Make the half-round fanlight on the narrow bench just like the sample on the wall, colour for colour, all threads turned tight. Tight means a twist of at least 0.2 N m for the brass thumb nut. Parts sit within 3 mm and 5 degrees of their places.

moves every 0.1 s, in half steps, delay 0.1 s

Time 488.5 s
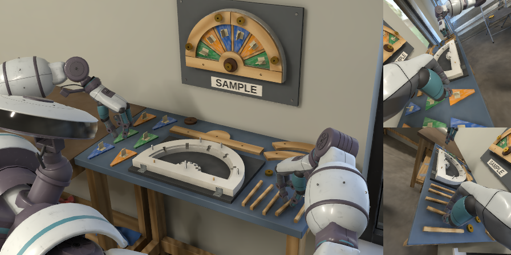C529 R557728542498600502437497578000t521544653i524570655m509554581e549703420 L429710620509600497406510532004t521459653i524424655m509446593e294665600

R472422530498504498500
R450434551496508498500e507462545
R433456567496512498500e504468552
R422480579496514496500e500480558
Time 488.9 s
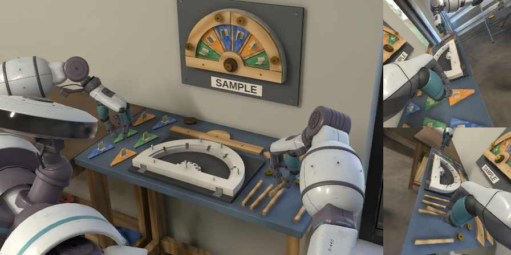C529 R552713548499600501440499580000t521544653i524570655m509556580e550697426 L429709619509600497406510532004t521459653i524424655m509446593e294665600

R420492580496514496500e495490562
R420498580498514496500e493490566
R420500580498514498500
R422500581498514496500
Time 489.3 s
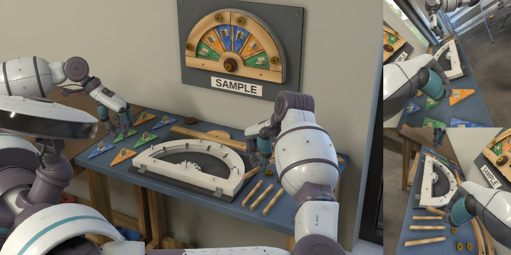C529 R536710565502600498448503585000t521544653i524570655m509556580e550693440 L429710620509600497406510532004t521459653i524424655m509446593e294665600

R420502580496514496500
R420500580496514496500e480484579
R420502578498514498500e478482579
R426506575498512498500e477486572
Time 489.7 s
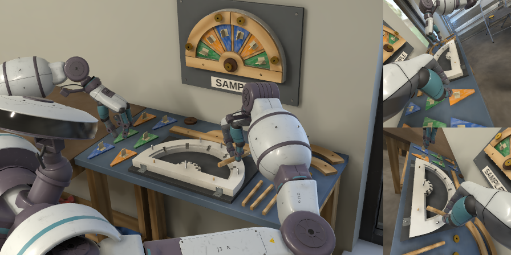C529 R519710581504600494457507590000t521544653i524570655m509556580e546691456 L429710620509600497406510532004t521459653i524424655m509446593e294665600

R435518565498512498500e475496566
R452528551500508498500e481504547
R470538532500506498500
R487536513
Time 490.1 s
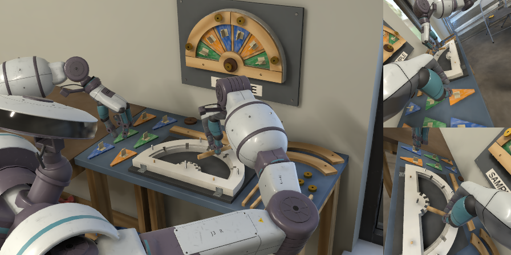C529 R506713594505600492464510593000t521544653i524570655m509556580e542689470 L429710620509600497406510532004t521459653i524424655m509446593e294665600

R496526504
R500514500
hold
hold
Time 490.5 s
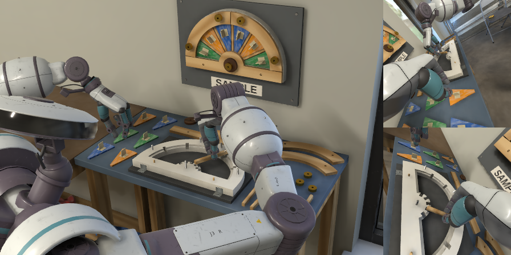C529 R504719596506599491466510593000t521544653i524570655m509556580e541692471 L429710619509600497406510532004t521459653i524424655m509446593e294665600

hold
hold
R498500498502500496500
R494500498504500494500
hold
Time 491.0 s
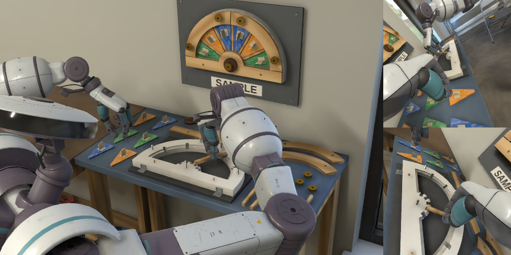C529 R504719596507599493466509594000t521544653i524570655m509556580e541692471 L429710620509600497406510532004t521459653i524424655m509446593e294665600

R498500500502500498500
R500504500500500498500
R500506500
R498504498
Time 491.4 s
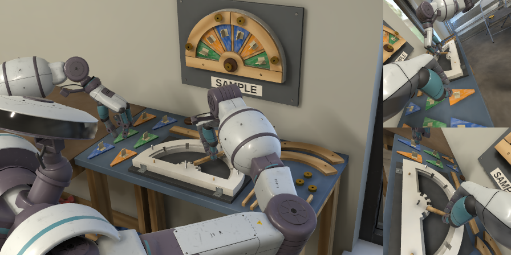C529 R504719596509599494466509594000t521544653i524570655m509556580e541692470 L429710620509600497406510532004t521459653i524424655m509446593e294665600

R498502498
R500504500498500502500
R502506500498500506500
hold
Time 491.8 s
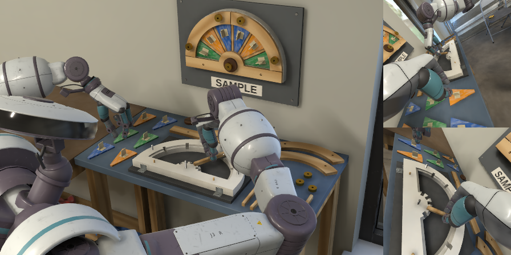C529 R503720596508599493466509594000t521544653i524570655m509556580e541692470 L429709619509600497406510532004t521459653i524424655m509446593e294665600

R500502500
hold
hold
hold
R500502500
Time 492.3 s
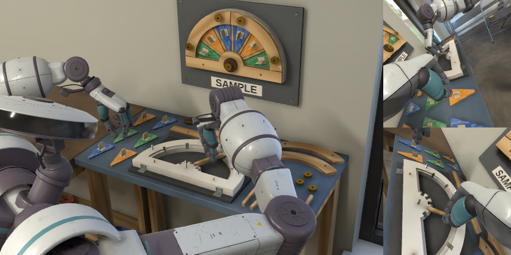C529 R503720596506600493466509594000t521544653i524570655m509556580e541693470 L429710620509600497406510532004t521459653i524424655m509446593e294665600

R500506500
R500510500
R500512500
R500510500
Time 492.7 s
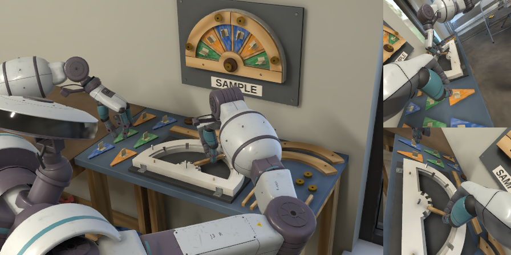C529 R504721596506600493466509594000t521544653i524570655m509556580e541694470 L429710620509600497406510532004t521459653i524424655m509446593e294665600

R500508500
R500504500
hold
hold
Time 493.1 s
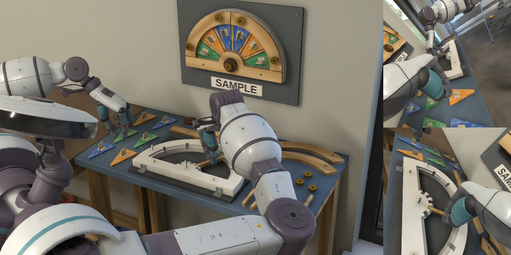C529 R503723596506600493466509594000t521544653i524570655m509556580e541695470 L429710620509600497406510532004t521459653i524424655m509446593e294665600

Rt502506499i501496499
Rt500502500i500499500
Rt500499500i500500499
Ri500500499
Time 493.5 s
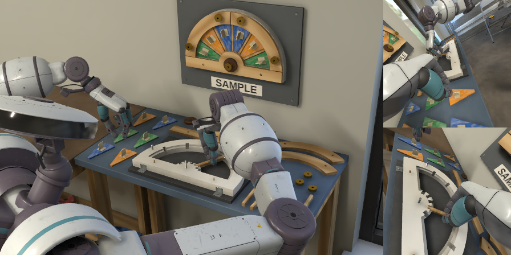C529 R503723596506600493466509594000t521544654i524571655m509556580e541695470 L429710620509600497406510532004t521459653i524424655m509446593e294665600

Rt500499500i500501500
hold
Rt500497499i499503500
Rt500496500i499504500
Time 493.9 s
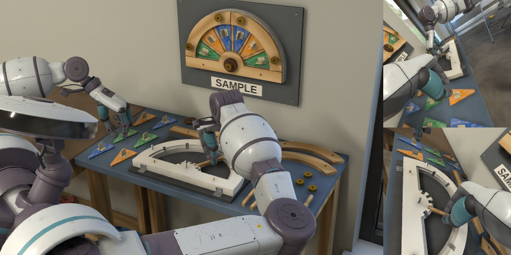C529 R503723596506600493466509594001t521542654i524572655m509556580e541695470 L429710620509600497406510532004t521459653i524424655m509446593e294665600

Rt500497500m500499502
Rm500498505
R500496500i500501500m500500504
R500476498i500501500m500497506
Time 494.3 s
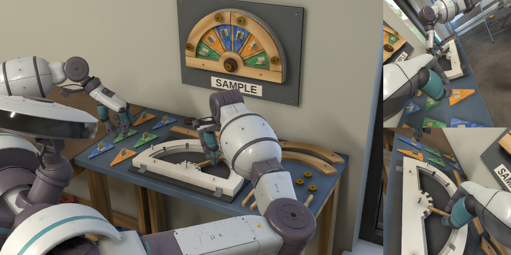C529 R503723596506600493466509594005t521539653i524576655m509554584e541695470 L429710620509600497406510532004t521459653i524424655m509446593e294665600

R507456492500498500500m500498505
R529446466502490500500m500499505
R553452434504482502500e527486438
R575472407504474504500m500501502e533502410
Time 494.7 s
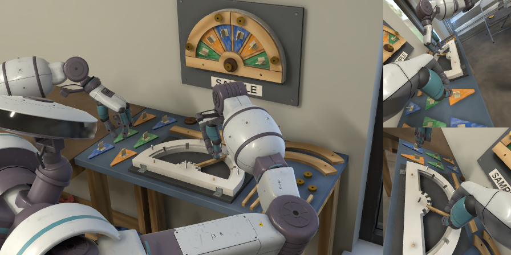C529 R507715592507600494462508592005t521539653i524577655m509553590e542692468 L429710620510599497406510532004t521459653i524424655m509446593e294665600

R586488396504470506500m500501502e529514402
R590502394504470506500m500501502e523524401
R590500396504470506500m500501502e519518407
R588502394502470506500e514516415
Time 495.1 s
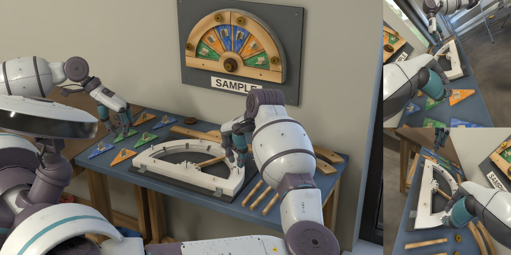C529 R524712571504600499444503583006t521539653i524577655m509554592e548694449 L429709619510599497406510532004t521459653i524424655m509446593e294664600

R586502396501470508500e510514422
R579514404501472508500
R568526419500476506500
R546542443500482504500
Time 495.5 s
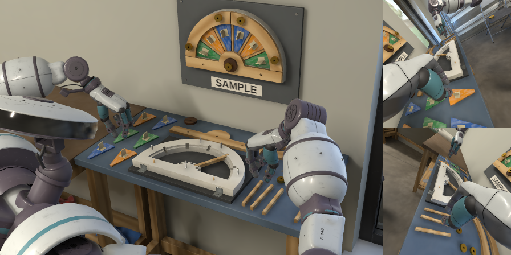C529 R540713551499600502428498570006t521539653i524577655m509554593e550697432 L429709619510599497406510532004t521459653i524424655m509446593e293665600

R528550468498490502500
R511546485
R504532494498498500500
R500518498
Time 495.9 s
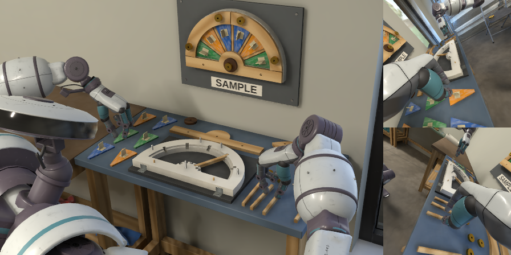C529 R545722545497600502424497565006t521539653i524577655m509554593e549702426 L429710620509600497406510532004t521459653i524424655m509446593e294665600

hold
hold
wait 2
R502510500e500496496
R504522500498500498500
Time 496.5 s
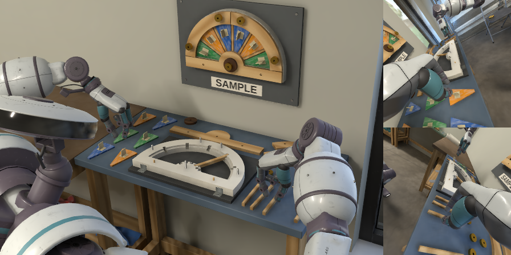C529 R545724545497600502424497565006t521539653i524577655m509554593e549704426 L429710620509600497406510532004t521459653i524424655m509446593e294665600

R504524500
R502520502
R502514500
R500510500
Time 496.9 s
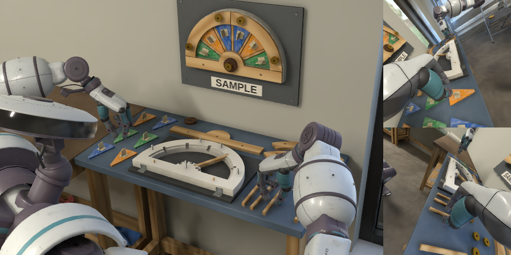C529 R546728545498600501424498565006t521539653i524577655m509554593e549704425 L429710620509600497406510532004t521459653i524424655m509446593e294664600

R500506500
Rt500502500i500497500
Rt501506500i501494500
Ri501494500
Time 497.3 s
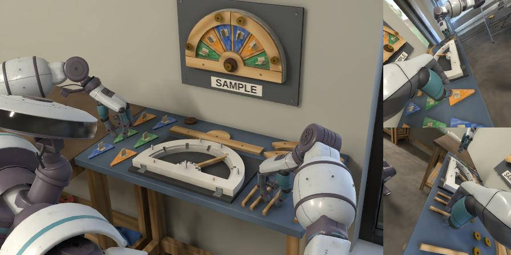C529 R546729545498600501424498565006t521539653i524577655m509554593e548704425 L429709619509600497406510532004t521459653i524424655m509446593e294664600

Rt500507500i501494500
Rt500506500i500494500
Rt500503499i500497499
Rt501506497i501494497m500500498
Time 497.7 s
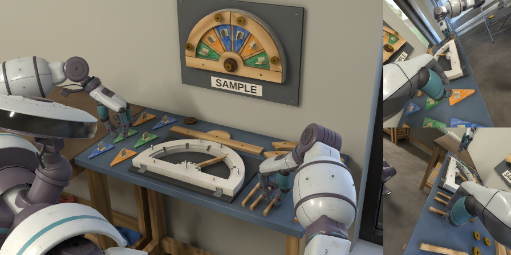C529 R546729545499600501424499565000t521543654i524571656m509554593e549704425 L429709619509600497406510532004t521459653i524424655m509446593e294664600

Rt501508497i501493497m500499496
Rt501509498i501493498
R498504500t501509498m500500496
Rm500500496
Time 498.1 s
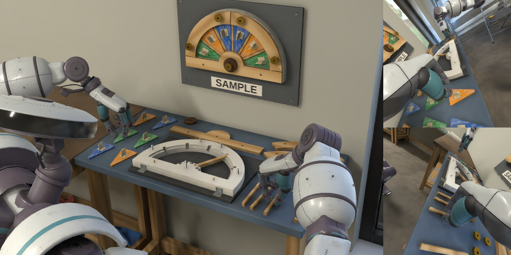C529 R546729545499600501424499565000t521543654i524569655m509554590e548704425 L429710619509600497406510532004t521459653i524424655m509446593e294664600

Rm500500496
Rm500500496
hold
R500500500m500500496
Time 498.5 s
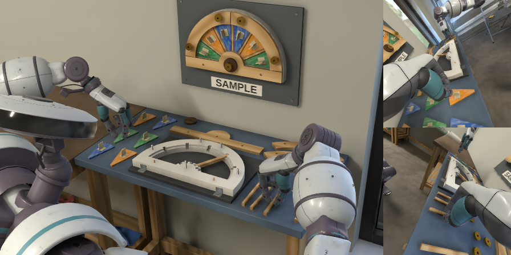C529 R546729545499600501424499565000t521544654i524569655m509554584e549704425 L429710619509600497406510532004t521459653i524424655m509446593e294664600

R500492500
R498472502502502502500
R496450504502504500500m500502499
R485426515500512498500
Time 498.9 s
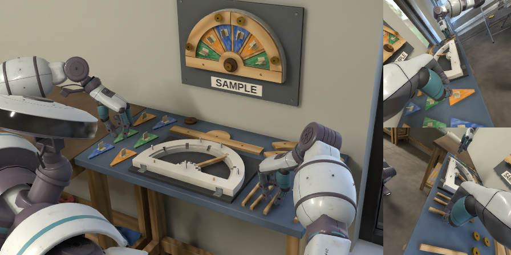C529 R546727545498600501424498565000t521544654i524569655m509554581e549704426 L429710620509600497406510532004t521459653i524424655m509446593e294664600

R468416530498522498500e509456519
R444434552498538498500e507462521
R427462571498554498500e504472526
R416486580498562496500e501480536
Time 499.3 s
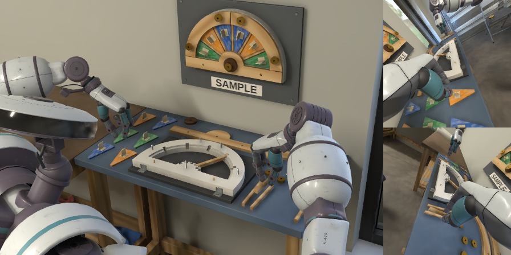C529 R540712551500600500435500576000t521544654i524569655m509556580e550696429 L429709620509600497406510532004t521459653i524424655m509446593e294664600

R412496584498562496500e499478548
R412500584498562496500
R412502584498564498500
R416506580498560498500
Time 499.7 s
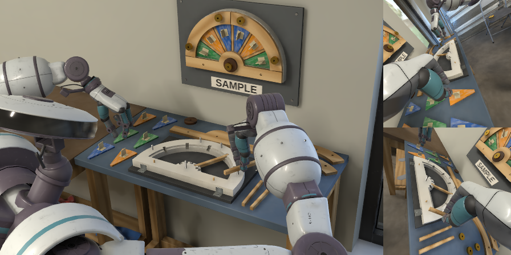C529 R523710567502600497474504596000t521544654i524569655m509556580e550691439 L429709620509600497406510532004t521459653i524424655m509446593e294664600

R423514573498554498500
R442528554498542498500
R463540533500528498500e487506543
R483540515500514498500
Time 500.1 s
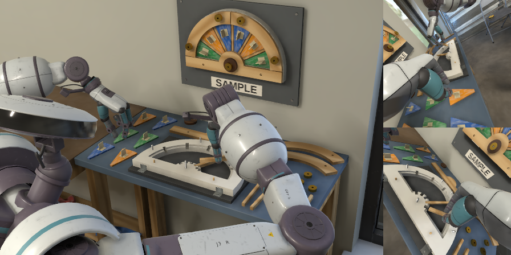C529 R507712582501600493511506599000t521544654i524569655m509556580e546689456 L429710620509600497406510532004t521459653i524424655m509446593e294664600

R494530506
R498516500
R500508500
hold
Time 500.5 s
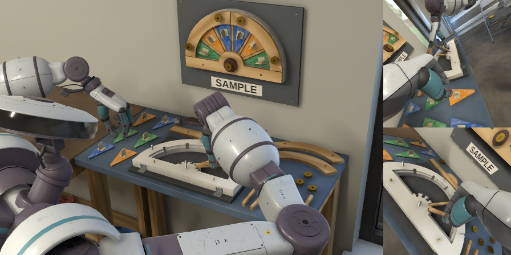C529 R505719584502600493518506598000t521544654i524569655m509556580e546691459 L429710619509600497406510532004t521459653i524424655m509446593e294665600

hold
hold
R500500500502500498500
R500500500504502498500
hold
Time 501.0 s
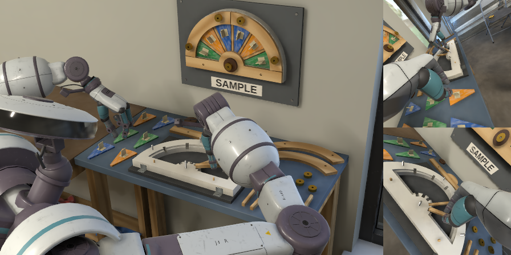C529 R505719584502600494517506598000t521544654i524569655m509556580e546691458 L429710620509600497406510532004t521459653i524424655m509446593e294664600

R500502500
R500504500500500498500
R498506500
hold
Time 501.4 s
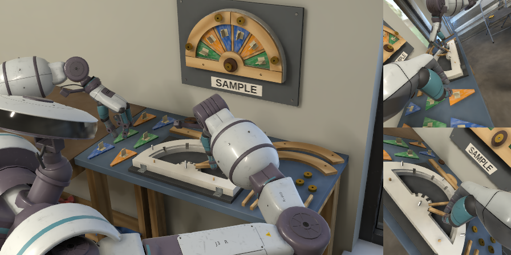C529 R505719584503600495518504598000t521544654i524569655m509556580e546692458 L429710620509600497406510532004t521459653i524424655m509446593e294664600

R496502500
R500504500500500504500
R502506500500500506500
hold
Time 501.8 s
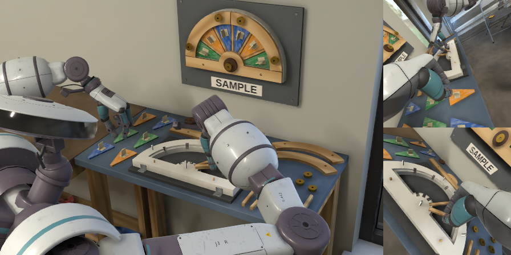C529 R505720584503600495518504598000t521544654i524569655m509556580e546692458 L429710620509600497406510532004t521459653i524424655m509446593e294664600

hold
hold
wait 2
R500502500
R500508500
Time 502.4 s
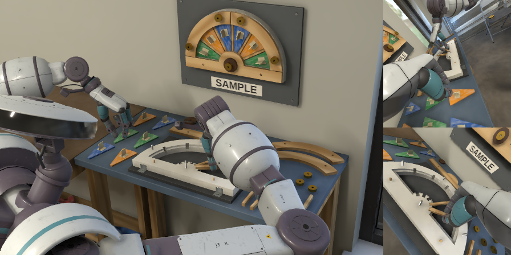C529 R505721584501600495518505598000t521544654i524569655m509556580e546693458 L429710620509600497406510532004t521459653i524424655m509446593e294664600

R500512500
R500512500
R500510500
R500508500
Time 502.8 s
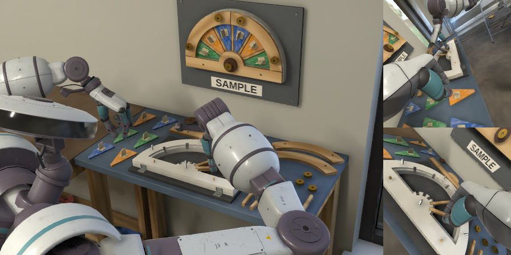C529 R505722584501600495518505598000t521544654i524569655m509556580e545694457 L429710620509600497406510532004t521459653i524424655m509446593e294664600

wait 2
Rt502506498i501494498
Rt500502499i500498499
Rt500499500i500501500
hold
Rt500499500i500501500
Rt500499500i500501500
Rt500497500i499503500
